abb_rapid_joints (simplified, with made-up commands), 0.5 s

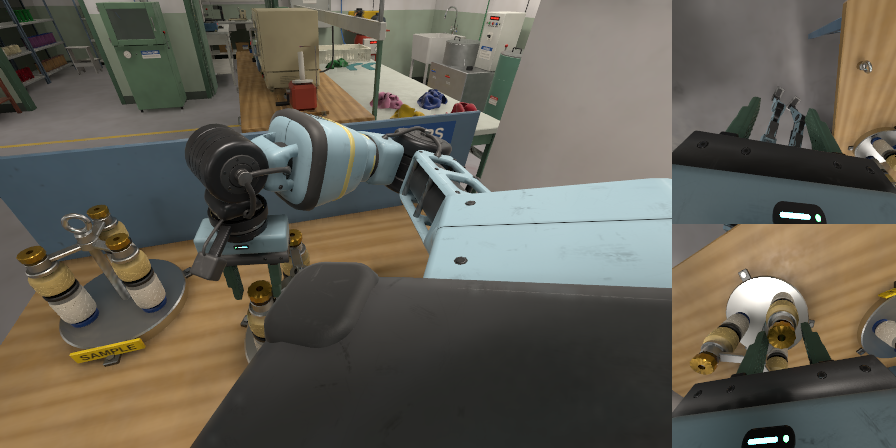R joints 91 68 -58 133 -86 105 -56, 353 -301 223, 0 0 -100, 88 48 0, 46. L joints 125 56 -81 120 -73 104 -96, 398 253 316, 0 1 -100, 31 -95 -1, 64. Torso joints 450. Base. Head -66 38. Camera 123 -79 578, 32 -72 -61, -91 -41 0
T_ROB_R: MoveAbsJ [90.8,68.5,-57.6,133.0,-86.3,104.6,-56.0], v10, fine, tool0;
T_ROB_R: g_MoveTo 46.4;
T_ROB_L: MoveAbsJ [125.3,56.0,-81.0,119.6,-72.8,104.0,-95.8], v10, fine, tool0;
T_ROB_L: g_MoveTo 63.6;
Set_torso [450.3];
Set_base [0.0,0.0,0.0];
Set_head [-65.9,37.8];

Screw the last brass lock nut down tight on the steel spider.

T_ROB_R: MoveAbsJ [91.1,68.6,-57.5,133.0,-86.2,104.5,-104.3], v10, fine, tool0;
T_ROB_L: MoveAbsJ [125.6,56.0,-80.9,119.5,-72.7,104.2,-95.8], v10, fine, tool0;
Set_torso [449.3];
